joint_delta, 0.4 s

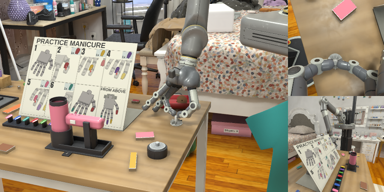R joints -2 58 21 130 -42 -7 41, 344 242 29, -12 36 -93, 95 31 0, 5, tips 0 -16 158, 30 113 167, 0 12 160, -30 110 168. Torso joints 884. Base. Camera -633 968 558, 80 -49 -35, -53 -85 -2

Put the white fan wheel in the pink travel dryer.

R500498502501501501501495t500505497i500495504m500492496r500488506 B500500500
